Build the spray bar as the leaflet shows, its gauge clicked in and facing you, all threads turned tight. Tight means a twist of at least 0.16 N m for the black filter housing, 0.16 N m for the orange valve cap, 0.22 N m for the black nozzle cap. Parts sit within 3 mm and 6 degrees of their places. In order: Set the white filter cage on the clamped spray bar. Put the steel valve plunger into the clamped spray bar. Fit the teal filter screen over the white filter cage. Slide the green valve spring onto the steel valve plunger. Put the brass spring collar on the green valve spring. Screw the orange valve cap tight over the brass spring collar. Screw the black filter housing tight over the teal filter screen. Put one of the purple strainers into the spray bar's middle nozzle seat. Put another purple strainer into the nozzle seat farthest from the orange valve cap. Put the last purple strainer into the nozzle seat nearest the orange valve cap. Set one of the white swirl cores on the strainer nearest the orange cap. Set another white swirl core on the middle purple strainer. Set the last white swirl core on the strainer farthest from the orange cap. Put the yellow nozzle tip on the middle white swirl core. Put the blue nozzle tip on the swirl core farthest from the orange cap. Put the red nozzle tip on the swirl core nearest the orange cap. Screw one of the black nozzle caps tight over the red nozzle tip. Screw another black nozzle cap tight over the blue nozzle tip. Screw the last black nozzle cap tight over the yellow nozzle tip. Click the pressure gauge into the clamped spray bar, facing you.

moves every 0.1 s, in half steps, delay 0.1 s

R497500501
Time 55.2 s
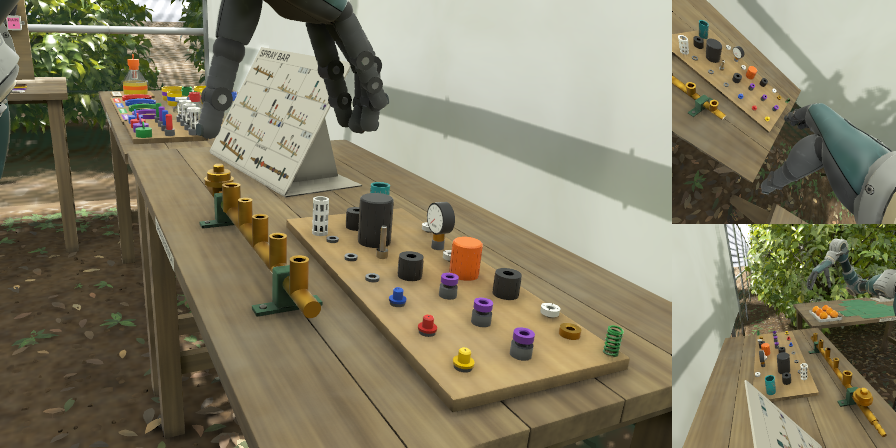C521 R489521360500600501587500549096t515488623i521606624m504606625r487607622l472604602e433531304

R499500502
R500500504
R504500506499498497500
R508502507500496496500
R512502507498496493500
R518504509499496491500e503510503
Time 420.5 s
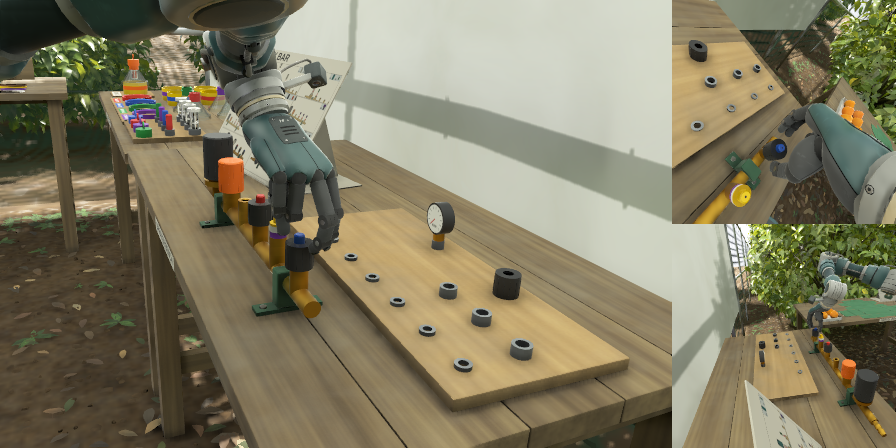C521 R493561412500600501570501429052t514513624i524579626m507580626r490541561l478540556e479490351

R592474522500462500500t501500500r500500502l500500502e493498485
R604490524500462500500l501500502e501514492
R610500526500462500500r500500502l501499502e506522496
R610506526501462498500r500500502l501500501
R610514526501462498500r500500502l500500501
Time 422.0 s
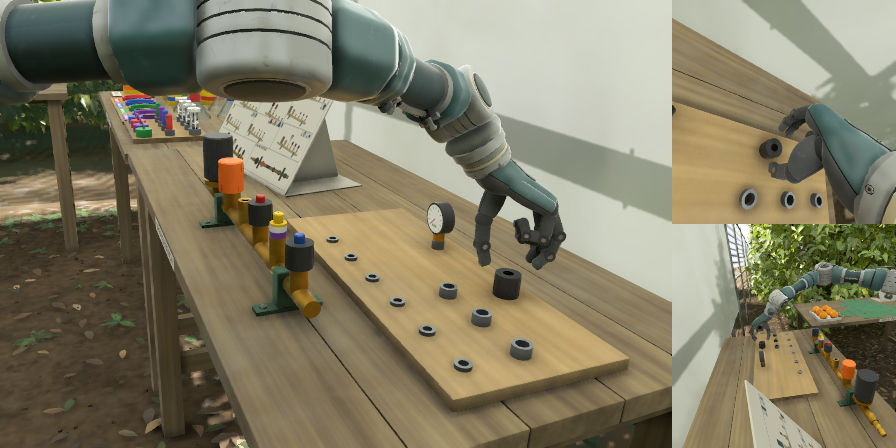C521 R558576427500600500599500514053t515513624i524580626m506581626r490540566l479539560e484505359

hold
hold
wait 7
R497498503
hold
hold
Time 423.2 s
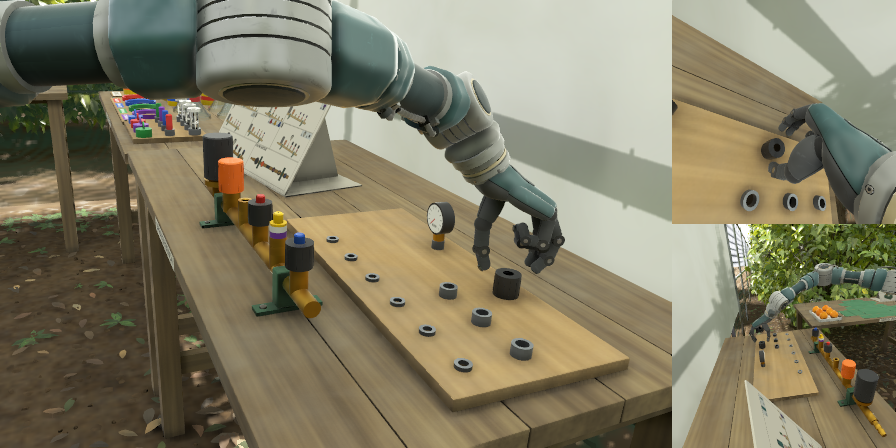C521 R558576428500600500599500514053t515513624i524580626m506581626r490540566l479539560e484505360

hold
R497504501t500503500i500497500m500496499
R497512501t500506500i500495500m500494499
R497516501i500495500
R498518499t500504500i500495500m500495500
R496516500t500504500i500494500m500496500
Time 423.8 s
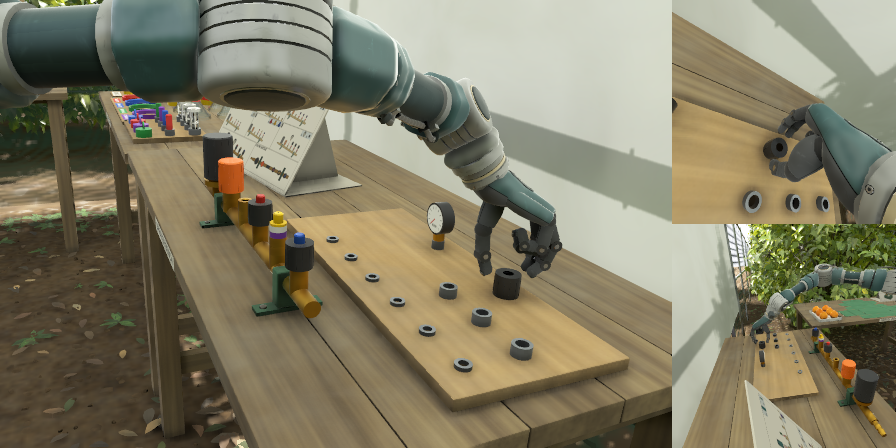C521 R559579428500600500599500514042t515518624i524575626m506575625r490540566l479539560e485507360

R496514500i500494500m500496500
R496508500t500504500i500494500m500496500
R497504501t500504500i500494500m500496500
Rt500504500i500494500m500496500
Rt500501500i500494499m500496500
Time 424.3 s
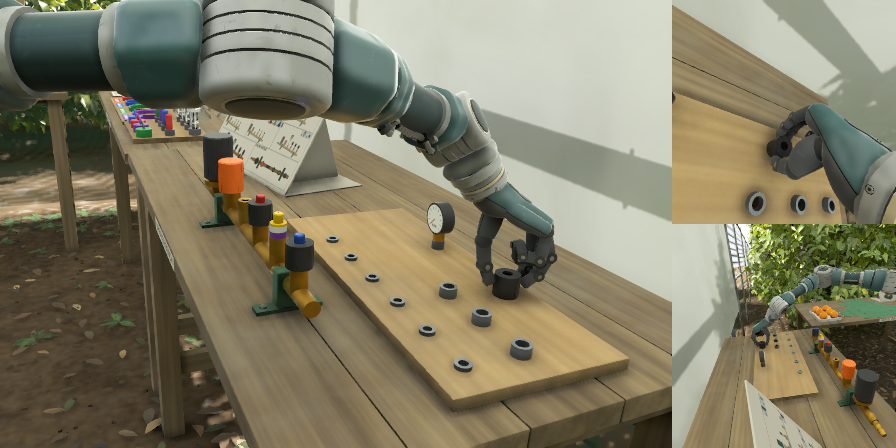C521 R558582428500600500599500514029t515523624i524565626m506568625r490540566l479539560e485508361

Ri499498499m500501500
Rt501506499i499497499m500499499l500500499
Rt501512498i499496499m500497499r500500497l500500497
R496496499500498500500t501515497i499493498m500495498
R496486500500496500500t501513497r500500497l501500497
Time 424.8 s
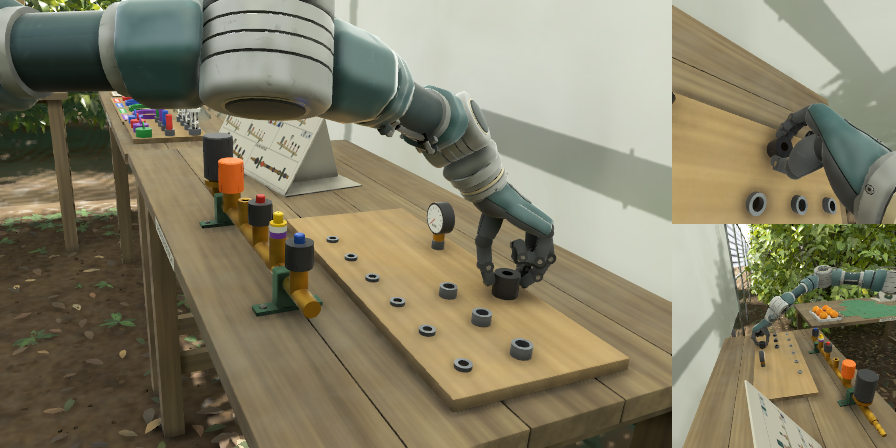C521 R558582428500600500599500514027t515524624i524565626m506568625r490540563l479539557e485508360

R494472500500490500500i499491498m500494498r500500497l501501498
R482454502500484500500l501501498
R468442501500480500500r500500497l500500498
R445434503500476500500
R426434504502476501500t501513497i498493498r500501497l500500498
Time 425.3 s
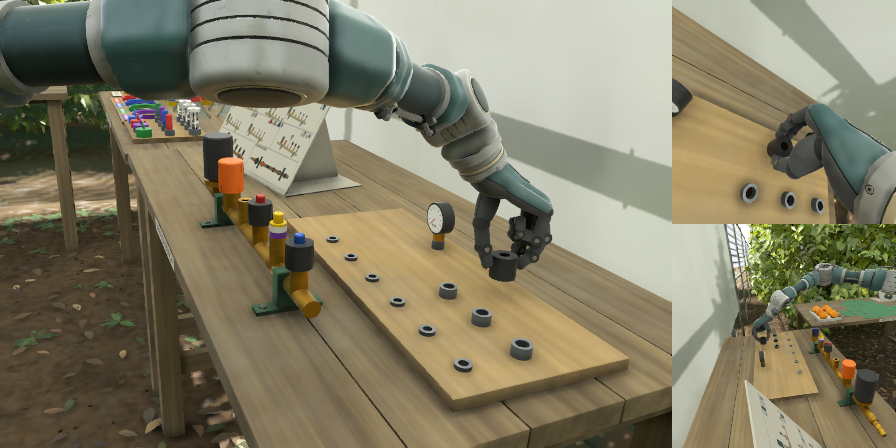C521 R554572428500600500597500526026t515524624i525564626m507567624r490540560l479540554e483503353

R413440504502476501500
R407448504500476500500r500501498l500501498
R402456504499474502500e475482452
R400460505499474502500e476484457
R398466505499476502500t502513497r500501499l500501499e477492459
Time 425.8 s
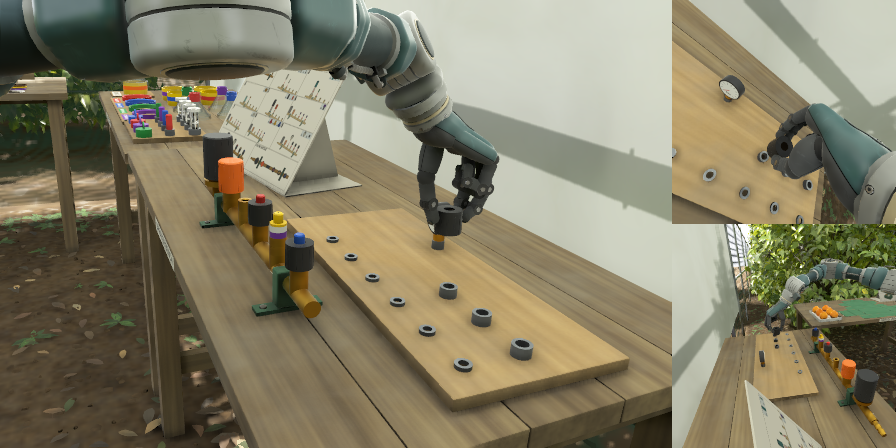C521 R532558428500600500588500547026t515524624i524564626m507567624r490541557l478541552e476498339

R395470506499476502500e478496462
R395474506499476502500e479498464
R395478506499476502500e480500467
R395482506500476500500e481504470
R394488505500476500500e482502474
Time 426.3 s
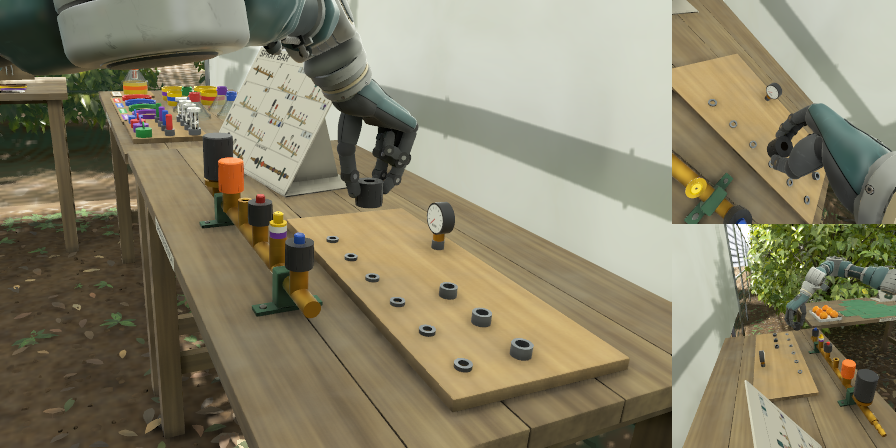C521 R506551429500600500576500565026t515524624i524564626m507567624r490542556l478542551e471497330

R400494505501476503500e484502475
R409502504499476502500
R430512504499474502500
R452520503499476502500
R476520502501486503500
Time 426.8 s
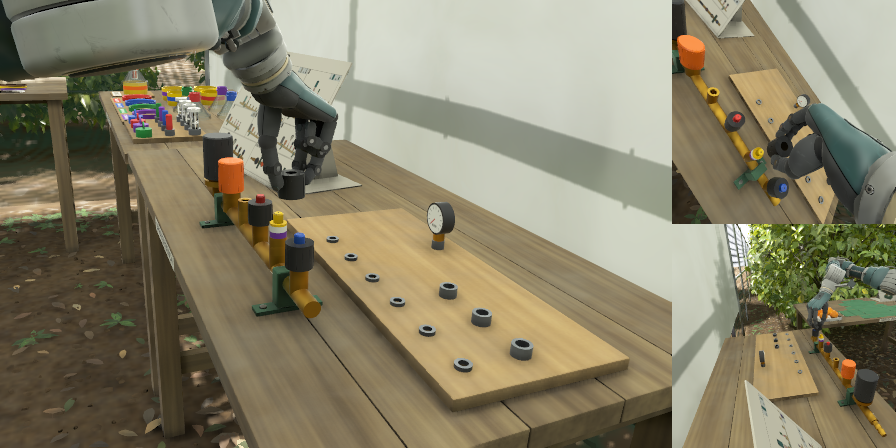C521 R484552429500600500560500580026t515524624i524564626m507567624r490542556l478542551e469498326

R491514501500494500500
R497508501500498500500
hold
hold
hold
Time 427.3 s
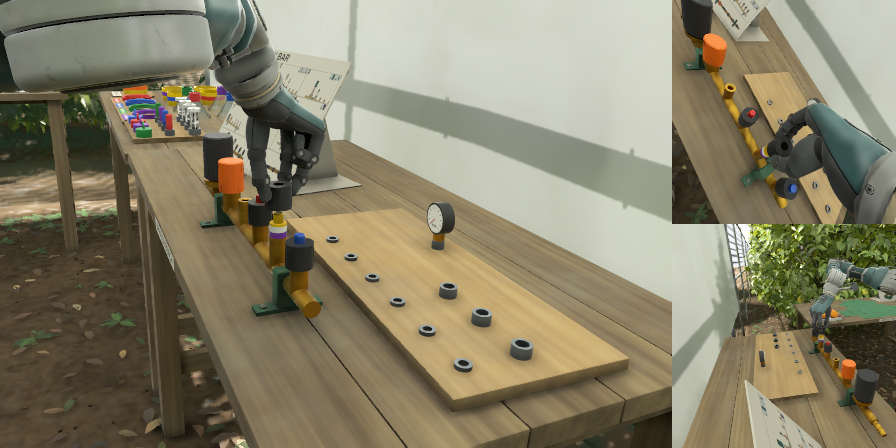C521 R482555429500600500556500583026t515524624i524564626m507567624r490542556l478542551e469499326

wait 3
R496502500
R495504502t500513497m499495499r500501500
R494508504
R494510504
R495512502
R497510501
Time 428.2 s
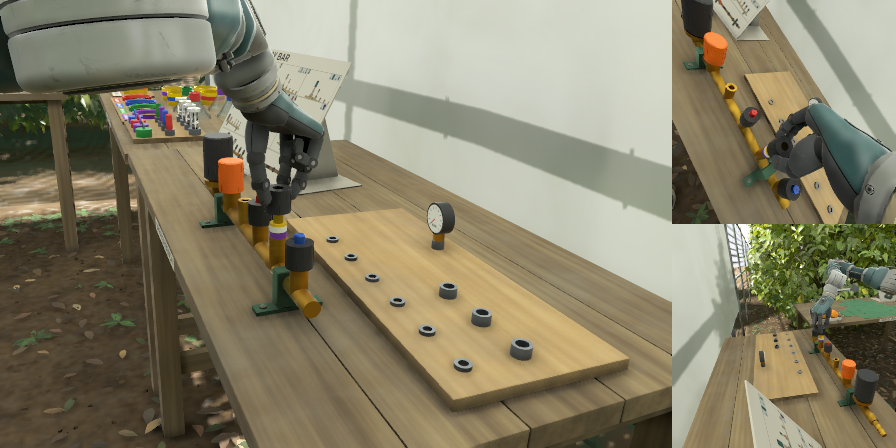C521 R482556430500600500556500583026t514524624i524564626m506567625r490543556l478542551e469500326

R497510501
R497510501
R497510501
R497510501
R497510501
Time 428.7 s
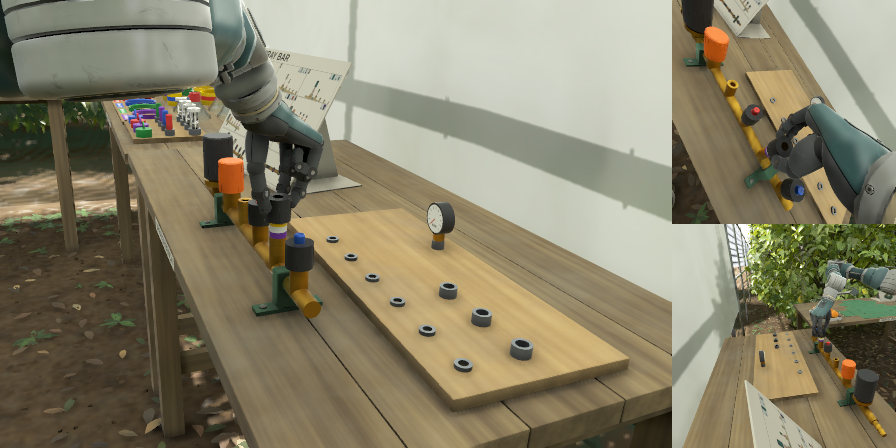C521 R482559430500600500556500583026t514524624i524564626m506567625r490543556l478542551e470501327

R497512501
R497510501
R497510501
R496510500
R496512500
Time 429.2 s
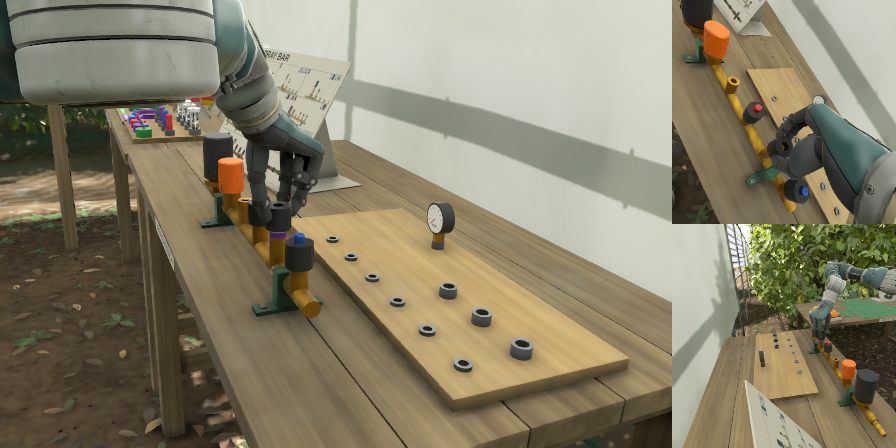C521 R482562430500600500556500583026t514524624i524564626m506567625r490543556l478542551e470502327

R498510499
R498510499
R497510501
R497510501
R497508501
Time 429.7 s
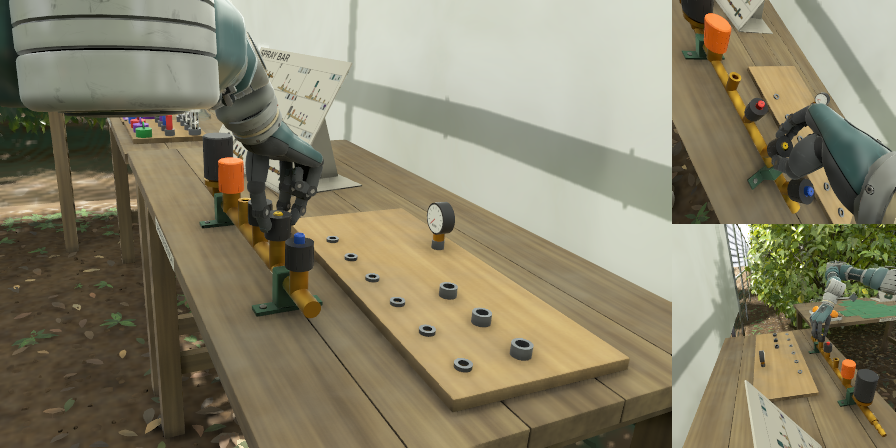C521 R482565430500600500556500583026t514524624i524564626m506567625r490543556l478542551e470503327

hold
hold
R497500501
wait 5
R497500501498538499500
R499500502498578499500
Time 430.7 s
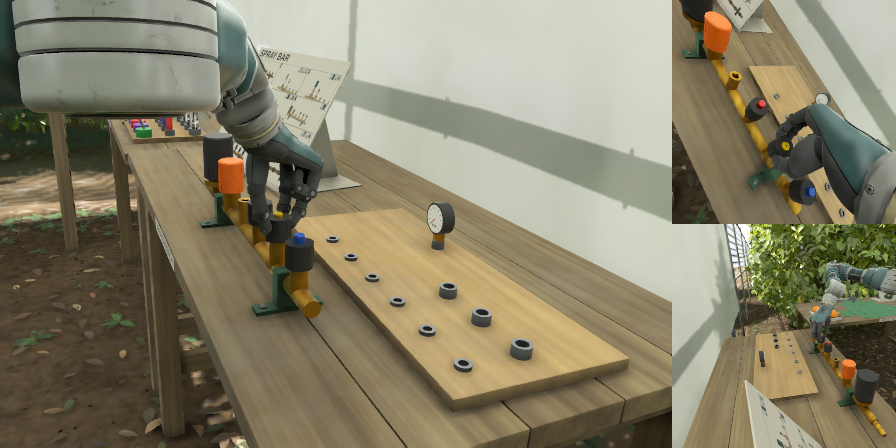C521 R482566430499600500563500577026t514524624i524564626m506567625r490543556l478542551e471503329

R499500502499602497500
R502500501499612497500
R503500499499616497500t503512498m500494498
R503498499498618499500
R501498498498618499500e525470616
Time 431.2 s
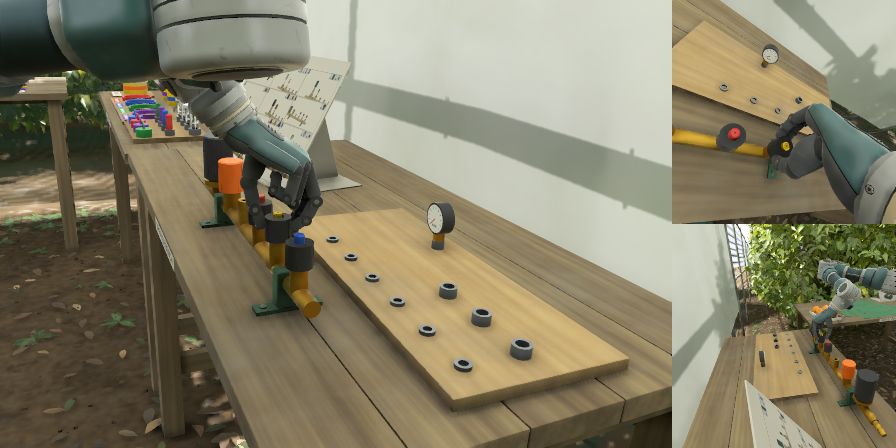C521 R482566430499600501600501491027t514523624i524564626m506566625r490543556l478542551e482500354

R501498498498618499500e510450610
R499498497497620497500
R499498497498620499500e505498566
R499498497498618499500
R499498497498618499500
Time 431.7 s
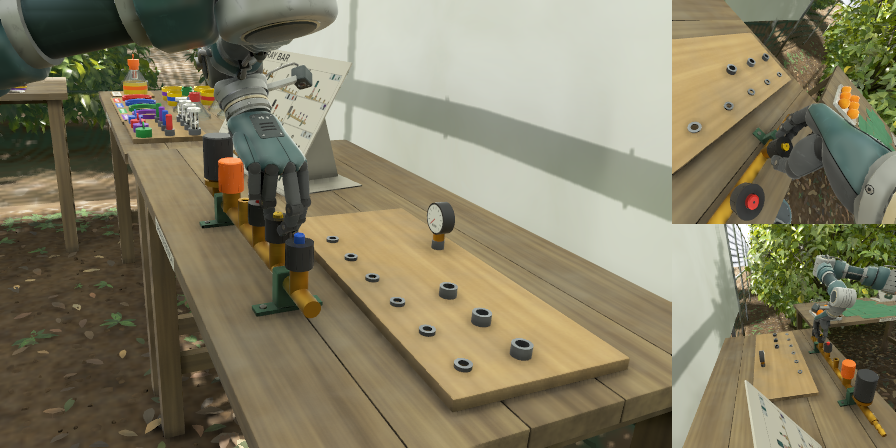C521 R483566429500600500532500405027t514523624i524564626m506566625r490543556l478542551e484496375

R497498497498618499500
R497498497501618498500e504518495
R496498499501618498500
R496498499500618500500
R496498499500618500500
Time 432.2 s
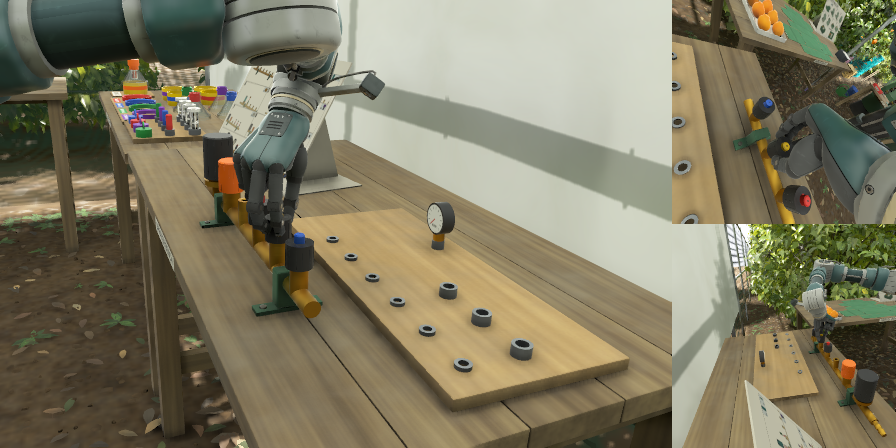C521 R482566428500600500443500418026t514524624i524564626m506567625r490543556l478542551e485501374

R496500500503618499500e496506441
R496500500503618499500
R496498500501620498500
R495500502500620500500
R495500502503618499500
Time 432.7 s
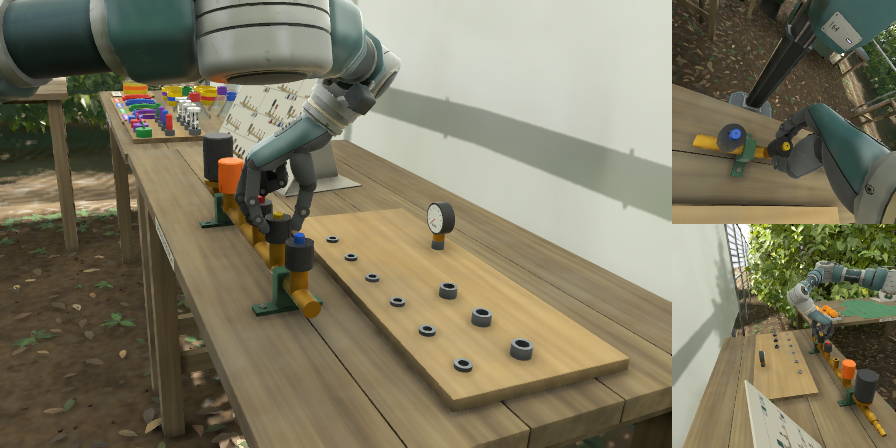C521 R482566428500600499400500509026t514524624i524564626m506567625r490543556l478542551e483502355

R495500502503600499500
R497500503503570499500
R497500503502548501500t504513497e482496461
R497500503503540499500
R497500503501540498500
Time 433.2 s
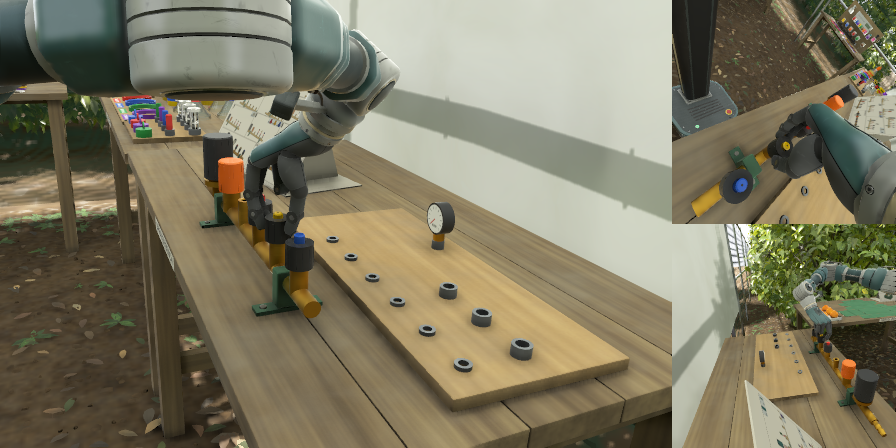C521 R481566429500600500426500568026t515524624i524564626m506566625r490543556l478542551e478502340

R497500501501540498500
R497500501500554500500
R497500503500576500500
R497500503501580498500
R495498502501550498500
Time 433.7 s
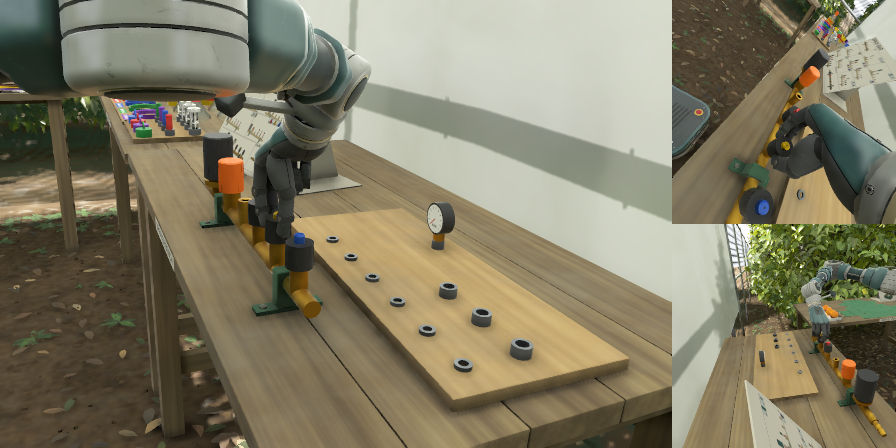C521 R482566429500600500469500595026t515524624i524564626m506567625r490543556l478542551e472501330

R497500503500518500500
R497500503
hold
Rt501509498i500496499m500497499
Rt500502500i500499500m500499500
R496500500500498500500t500499500i500501500m500501500
Rt500499500i500502500m500502500
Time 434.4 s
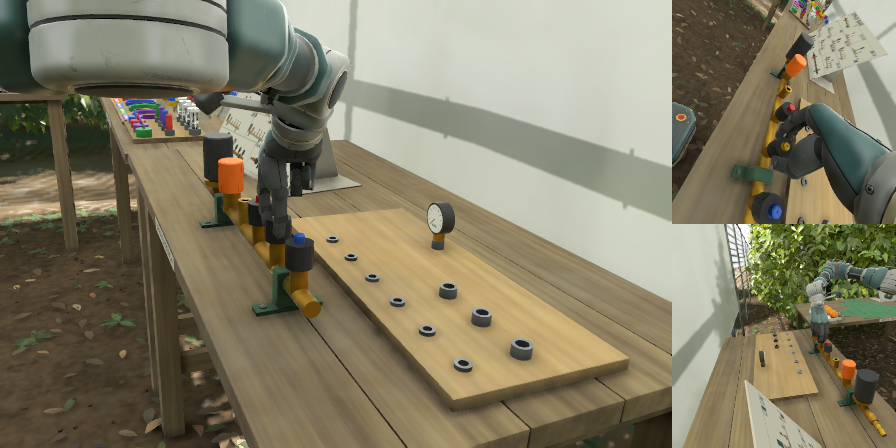C521 R481566429500600500476500597029t514522625i524564626m506567625r490543556l478542551e471501329

R498500499500486500500t500499500i500502500m500502500
R498500499500448500500t500498500i500503500m500503500e519522522
R499500497500412500500t500495500i500509500m500506500r500499502l500499501
R501500498500392500500t501497500i500509500r500498504l500500503
R500498500500384500500t501499500r500499503l500499503
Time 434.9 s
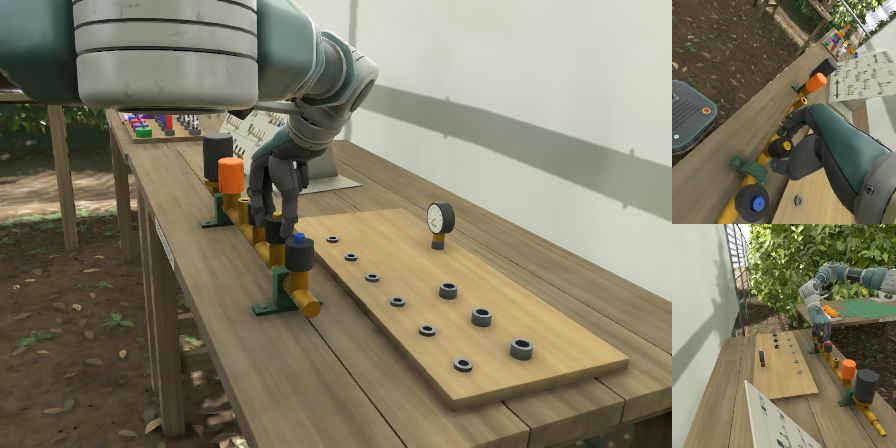C521 R482566429500600500430500572040t514518625i524573626m506574625r490542558l478541552e477504338

R498496499500382500500m501501500r500499506l501498506
R498498499500382500500e534496598
R501498498500382500500r500499505l500500503e526480602
R503498499500382500500l500500502
R503496499498384499500
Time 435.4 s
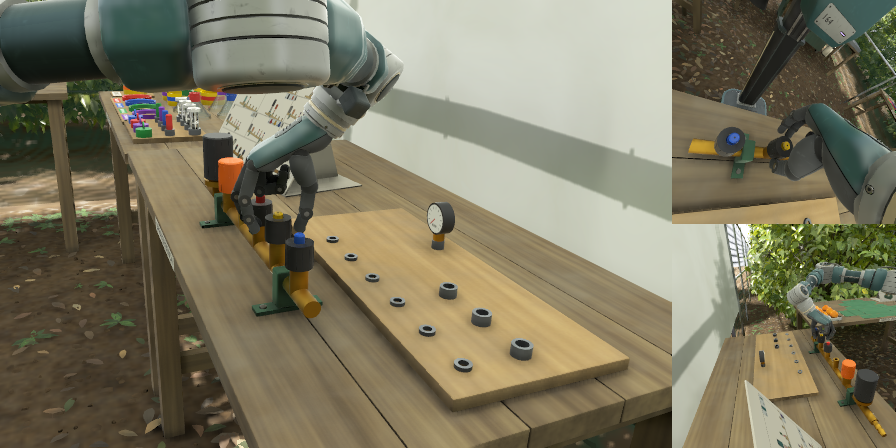C521 R482566429500600501403500475042t515518624i524575626m507575625r490540565l478540558e484502362

R500500500498384499500e506478577
R502498501498382499500e497454571
R502498501499382497500
R499498502500384500500
R499500502500384500500
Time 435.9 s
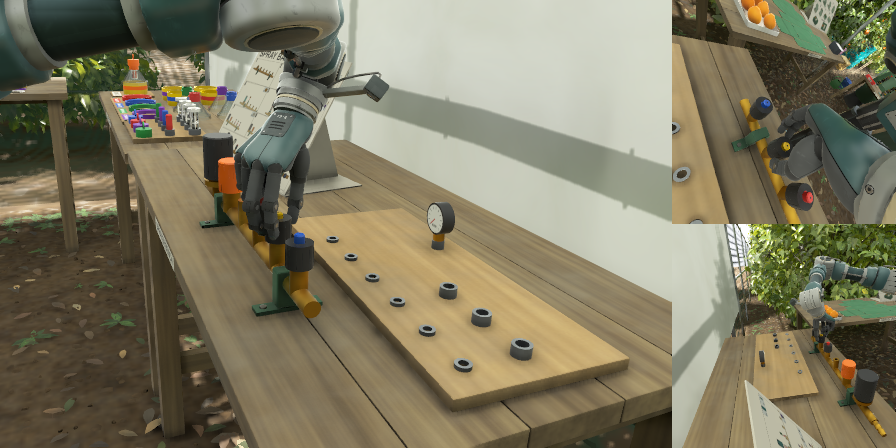C521 R482566429499600500473500404042t515518625i524575626m507575625r490540566l478539559e484496377

R499498502500384500500
R499498504500384500500
R499498504500384500500e494478470
R497500503500384500500
R495500502500384500500
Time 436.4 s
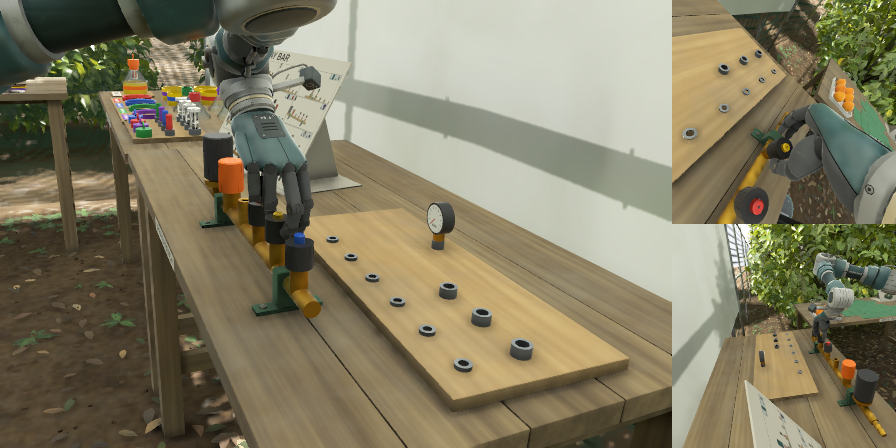C521 R483566429500600500569500428042t515518625i524575626m507575625r490540566l478539559e483492372

R495500502500384500500
R495500502502384501500e481500401
R494500504502382501500
R494500504502382501500
R493500502500384500500e455528374
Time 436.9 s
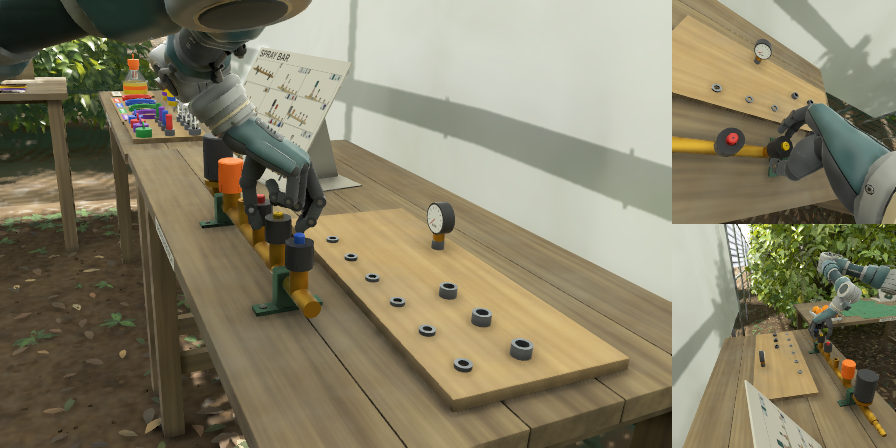C521 R482566430499600500597501524042t515518625i524575626m507575625r490540566l478539559e478493346

R496498500502394501500
R496498500502404501500
R497500501502426501500
R499500502502460501500
hold
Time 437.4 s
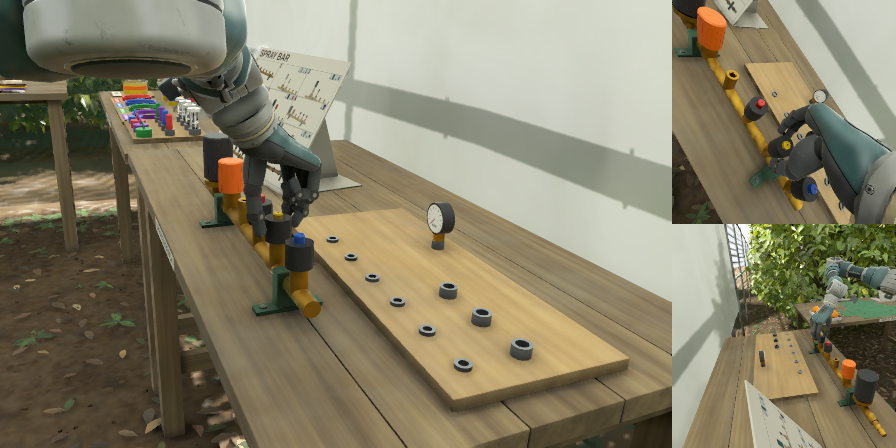C521 R482566429500600500556500583042t515518625i524575626m507575625r490540566l478539559e470498328

hold
hold
hold
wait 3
R498500499500502500500t500505500i500494500m500495500
R499500497
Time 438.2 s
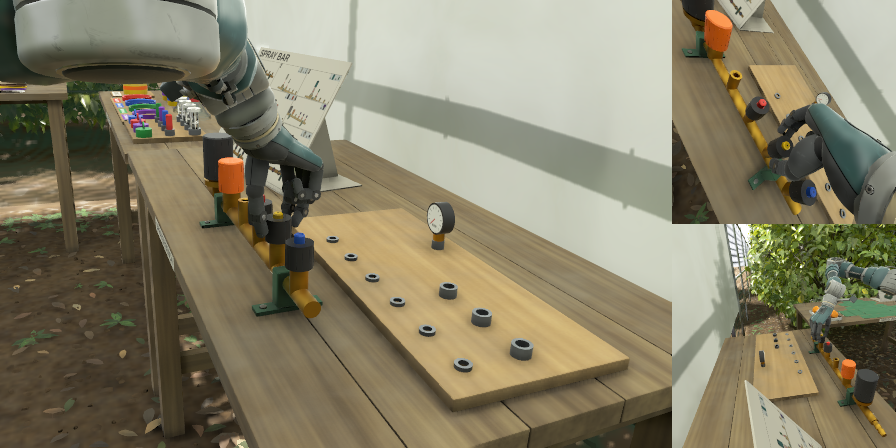C521 R482566429500600500556500583039t515519625i524574626m507573625r490540566l478539559e470499328

R499500497500502500500t500505500i500493500m500495500e497512490
R497498497500502500500t500505500i500493500m500495500e496514492
Rt500504500i500493500m500495500e498510495
R498500499500502500500t500502500i499498499m499500500
R497500501500504500500t500507498i499494498m499496498
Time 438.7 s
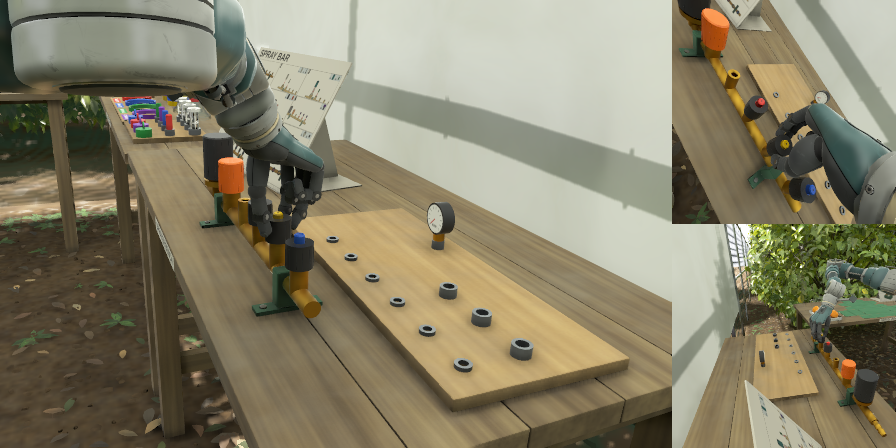C521 R482566429500600500558500582029t515525625i524567626m506569626r490540566l478539559e470500327

R496500499500510500500t501516496i498490497m500492497r500500497l501500498
R496500499498542499500e515518516
R498498499498578499500r500500497l501501497e533522542
R497498501499602497500t502516496i498488497m499491497r500500497
R498498499499612497500t502518494i498487496m499490496l500500498
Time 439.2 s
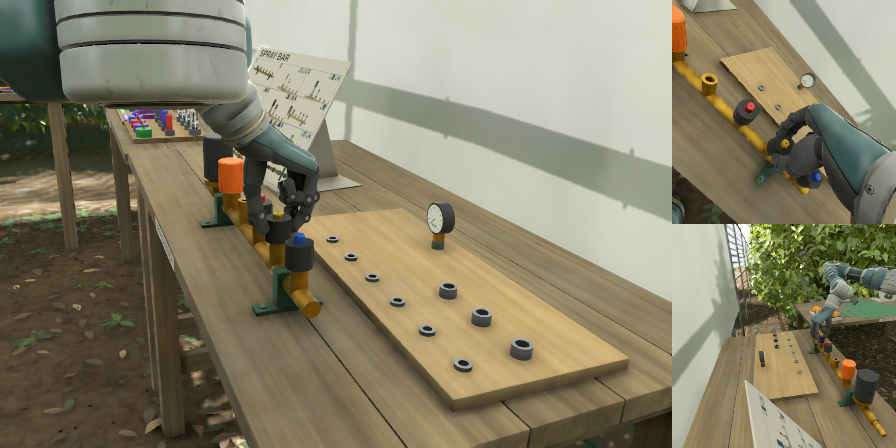C521 R482566429499600500589501546026t515527624i524567626m506568625r490540562l479540556e476503336

R498498499499616497500t502520494i498487496m499490496r500500497l500500498e548472624
R500498500498618499500l500500498
R500498500496618499500m500491497r500500497l500501498e522460624
R501496498498618499500l500501498e510462604
R499496497497618497500
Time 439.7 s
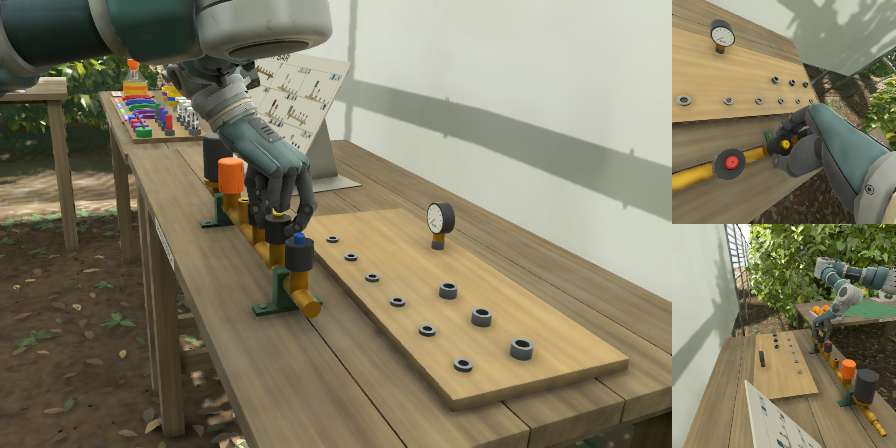C521 R482567429499600501585501448025t515526624i525566625m506567625r491540558l479541553e484495367

R499496497499618497500r499501499l500501498
R499496497499618497500e506516541
R499496497501618498500
R498496499498618499500r500502499
R499496497500616500500
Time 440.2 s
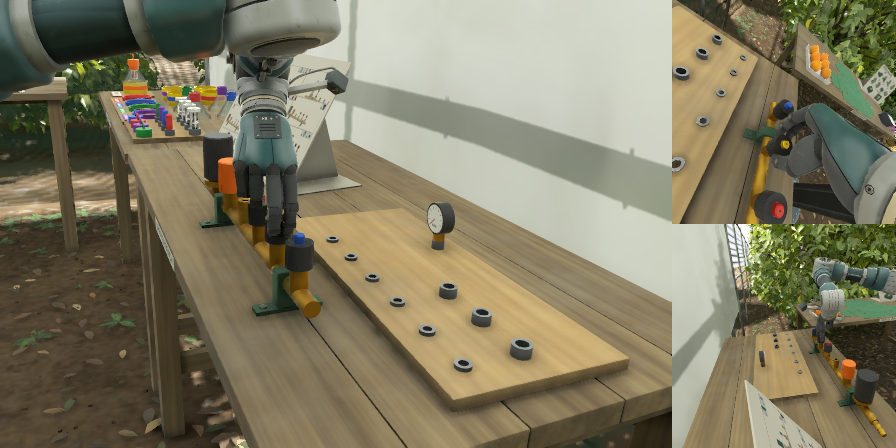C521 R482567429500600500497500400025t515526624i525565625m506567625r490541557l478542551e485499377

R499496497500616500500e503514482
R498498499501618498500
R498498499501618498500
R498498499501618498500
R498498499501618498500
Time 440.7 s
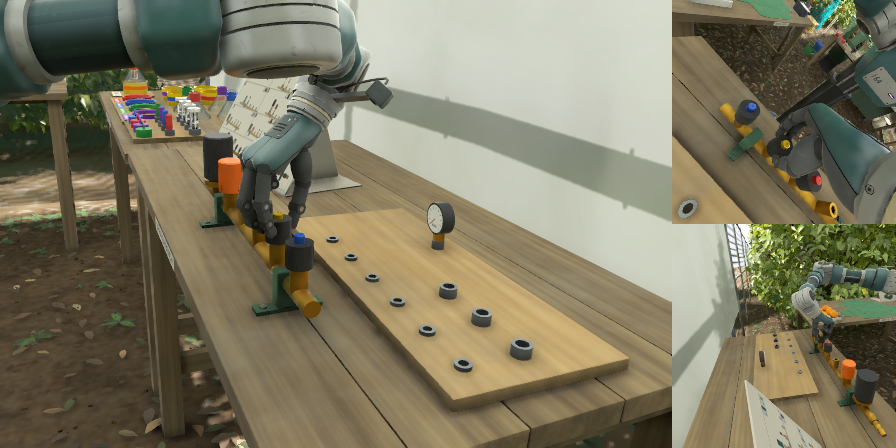C521 R482567429500600499408500461025t514526624i525565625m506567625r490542556l478542551e485503368

R498498499503618499500e485504413
R496498499503618499500
R498498499503618499500
R498498499501618498500t505521494
R497498501501618498500
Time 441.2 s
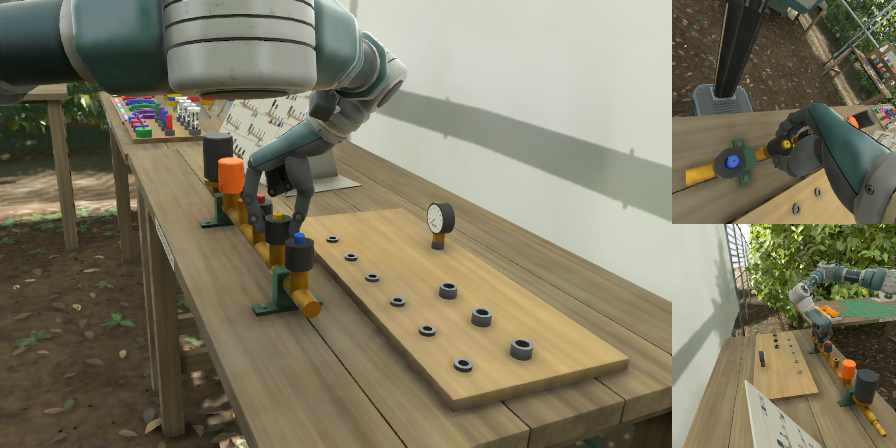C521 R482567429500600499414500551025t513526624i525565625m506567625r490542556l478542551e480503345

R497500501501616498500e453494408
R498500499503610499500
R496498500503586497500
R496498500503546497500
hold
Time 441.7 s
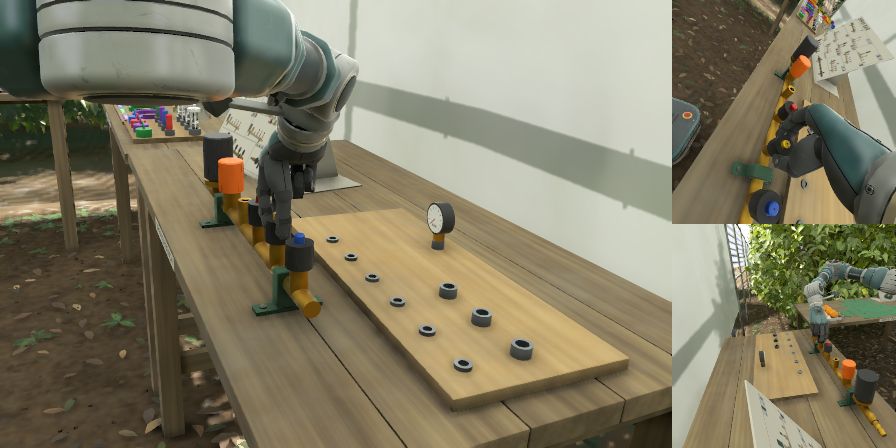C521 R482567429499600500476500597025t514526624i525565625m506567625r490542556l478542551e471502329

hold
Rt506521494
Rt503512497i498493498m500495498
R497498501500498500500t500501500i500499500m500499500
Rt500499500i500501500m500501500
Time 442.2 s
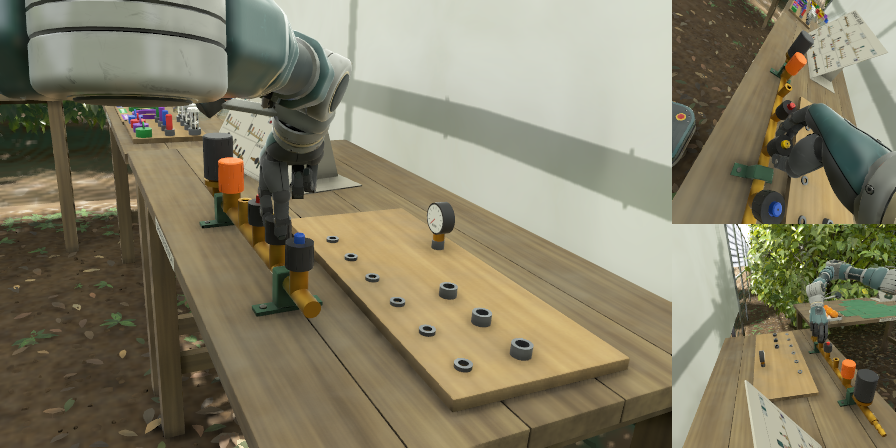C521 R482567429500600500476500597027t514525624i525566626m506568625r490542556l478542551e471502328

R497498501500498500500t500499500i500501500m500501500
R498500499500480500500t500499500i500502500m500502500
R498500499500440500500t500498500i500502500m500503500e522520527
R498500499500406500500t500494500i500508500m500507500r500498502l500499501
R499500502500390500500t501495500i499507500m500507500r500498506l501498505
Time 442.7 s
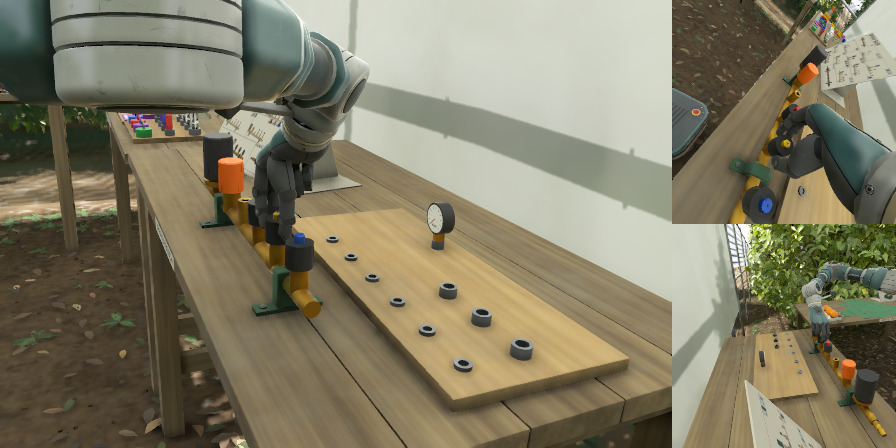C521 R482567428500600500435500576038t514520624i525573626m506574625r490541557l478541552e475504334

R499498504502384501500i499504500m500502500l500499504
R497496503502382501500l500499502
R497498501500382500500r500500502l501498503e533494600
R498498499500384500500r500500502e525484599
R500498500498384499500r500500502
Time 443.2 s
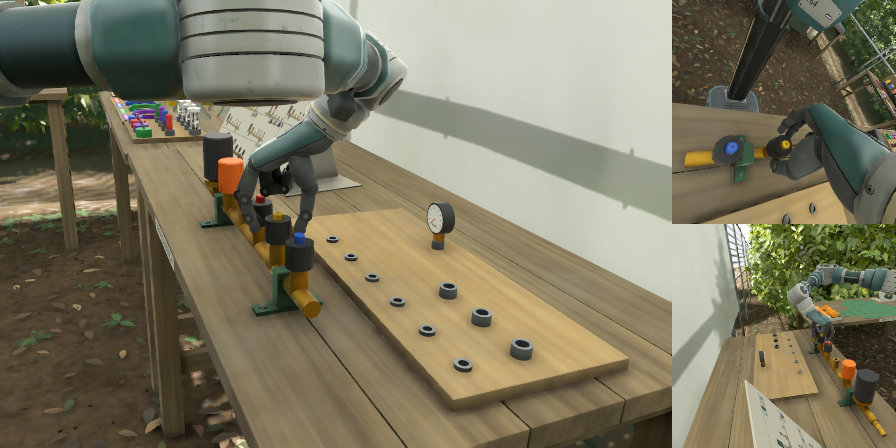C521 R482567429499600501402499482041t514518624i524575626m506575625r490540564l479538557e484504359

R500498500498382499500r500500502l500500501
R498500499499382497500r500500502l500500501e503466578
R498500499501382498500e492436572
R498496499501382498500l500501501e487432559
R497496501498384499500e487448542
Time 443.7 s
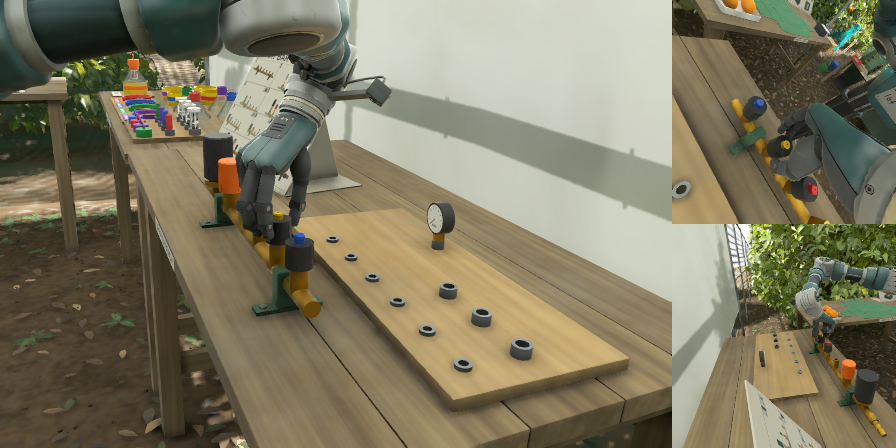C521 R482567429500600501457501410041t514518624i524575626m506575625r490540566l479538559e484494377

R498498499498384499500l500501501e484450526
R500500500500384500500
R498500499499384502500e490472486
R497500501499384502500
R496498500500384500500
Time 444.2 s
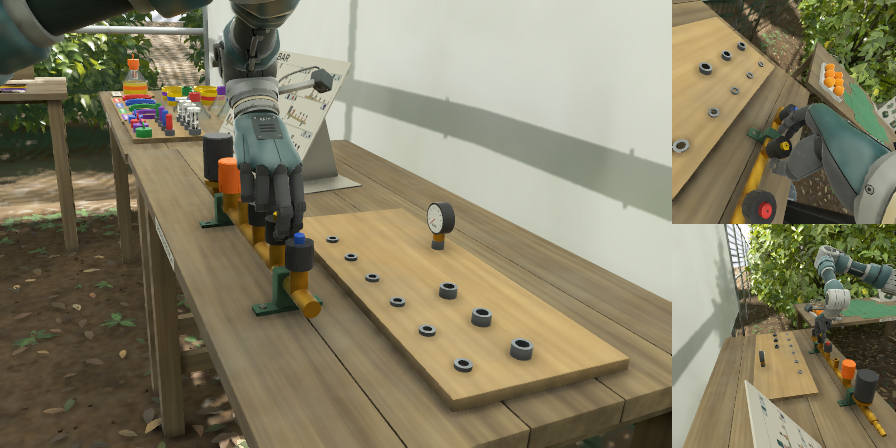C521 R482567429500600500556500417041t514518624i524575626m506575625r490540566l479539560e481485377

R496500500502384501500
R496500500502384501500
R497500501500384500500
R497498503500384500500e481532373
R495500502502384501500
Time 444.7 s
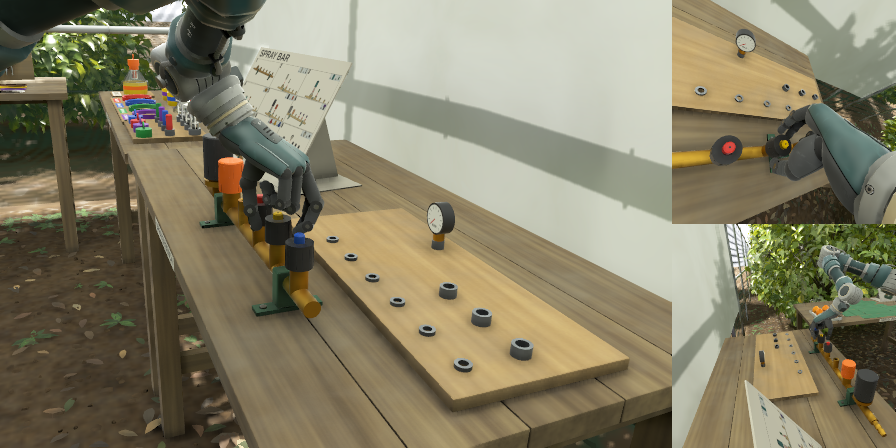C521 R482567429499600500600501507041t514518624i524575626m506575625r490540566l479539560e478487353

R497500501502386501500
R497500501502396501500
R497500501502406501500
R499498502502432501500
R501498503502468501500
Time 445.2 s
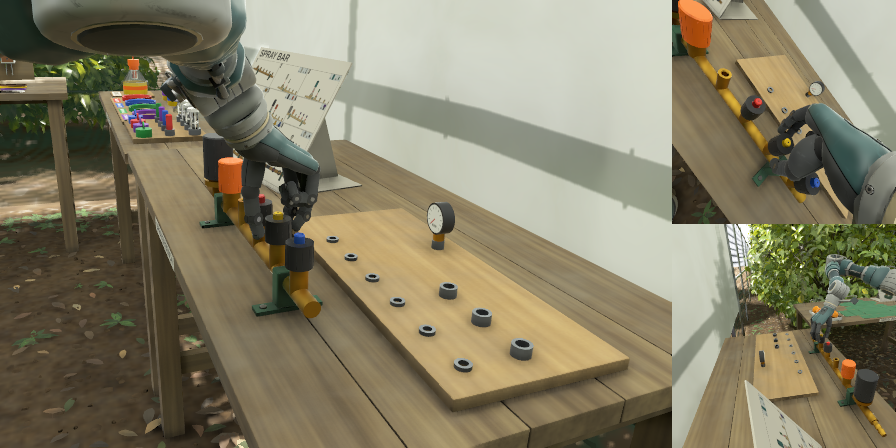C521 R482566429500600499559500581041t514518624i524575626m506575625r490540566l479539560e470495329

R501500503502492501500
hold
Rt500501500i500498500
Rt500505500i500493500m501495500
R497498501500502500500
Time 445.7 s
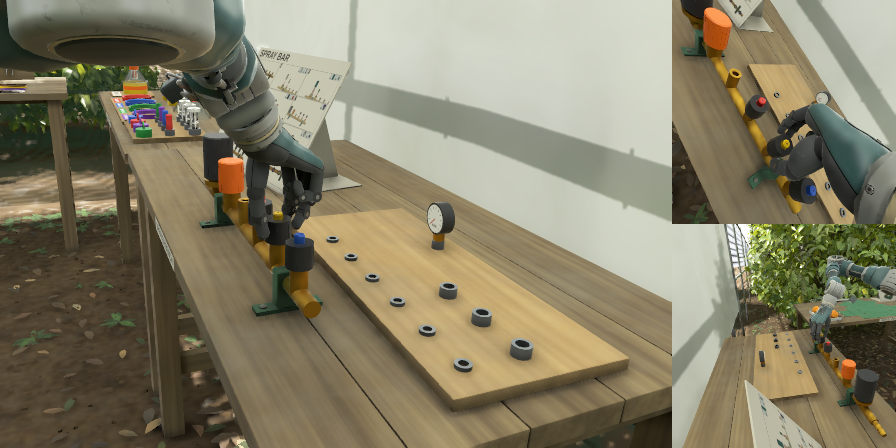C521 R482567429500600500556500583038t515520624i524572626m506574625r490540566l479539560e469496328

Rt500505500i500493500m500495500e500516494
R497500501500504500500t500505500i500493500m500495500
Ri500495500m500495500
R496500500t500501500i499496499m500499500e500512496
R496500500498502499500t501510497i498493497m500496498r500500499l500500499e501518496
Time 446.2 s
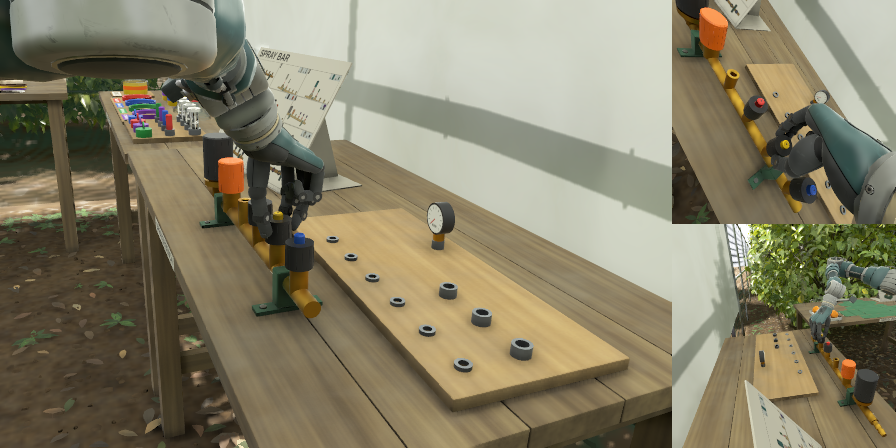C521 R482566429500600500558500581029t515523625i524566626m507568626r490540566l479539560e470498328

R496500500500504500500t502518495i498489497m499493497r500500497l500500497e501516498
R496500500500528500500t502522493i498487496m499490496l501500497e510522508
R498500499498568499500r500500497e529528536
R498500499498598499500i498486496m500489496r500500497l501501498
R498498499499612497500t503520494l500500498
